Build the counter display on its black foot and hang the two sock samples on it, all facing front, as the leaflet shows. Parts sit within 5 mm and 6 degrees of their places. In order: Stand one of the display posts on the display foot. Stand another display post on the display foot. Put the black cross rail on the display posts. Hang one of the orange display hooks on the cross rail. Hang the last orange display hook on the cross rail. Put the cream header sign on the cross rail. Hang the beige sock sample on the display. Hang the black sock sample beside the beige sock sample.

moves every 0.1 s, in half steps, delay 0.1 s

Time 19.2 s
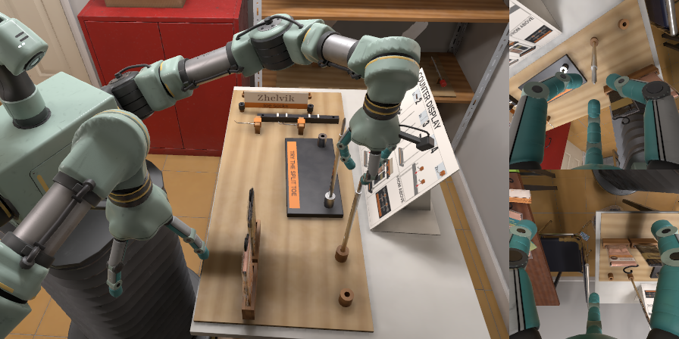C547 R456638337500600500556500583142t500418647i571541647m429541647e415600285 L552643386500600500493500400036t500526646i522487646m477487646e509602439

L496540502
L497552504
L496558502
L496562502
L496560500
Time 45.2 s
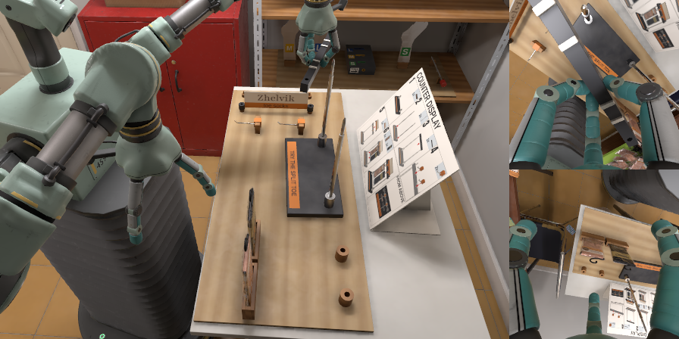C547 R459625355500600500533500595142t500418647i571541647m429541647e420594303 L538632467505600501596495472013t500521647i509493644m492493644e489597510

L564506408500456496500
L548530438500470496500
L526540467501482497500
L510532488499492498500
hold
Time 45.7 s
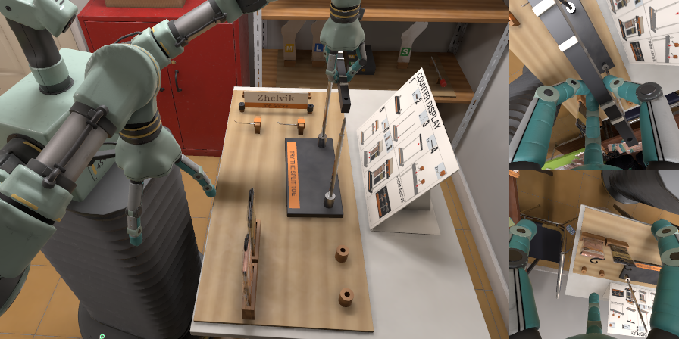C547 R459626354500600500533500595142t500418647i571541647m429541647e420594303 L548634452506600503600494495013t500521647i509493644m492493644e495598496

hold
hold
hold
hold
hold
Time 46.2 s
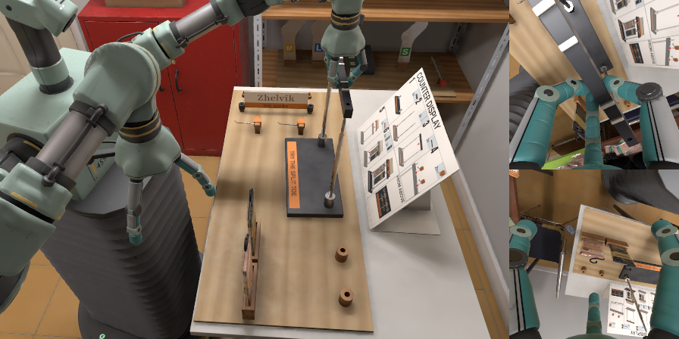C547 R459625355500600500533500594142t500418647i571541647m429541647e420594303 L549636452507600502600493496013t500521647i509493644m492493644e496600497

L496498500
L495498503
hold
hold
hold
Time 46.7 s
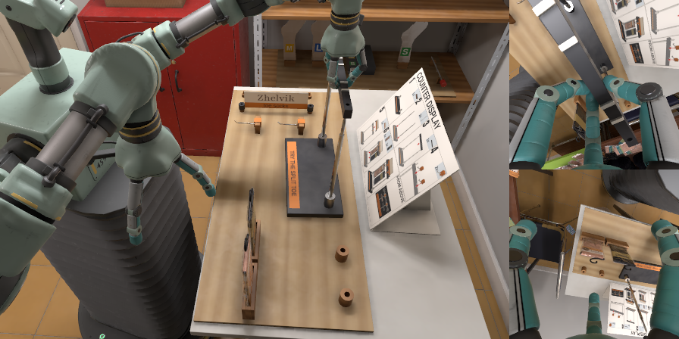C547 R459625355500600500533500594142t500418647i571541647m429541647e420594303 L549637452507600502600493496013t500521647i509493644m492493644e496600497

hold
L496498500502500499500
L495500498504498500500
L495502498506498499500
L494504496508496498500
L495506498
L495510498
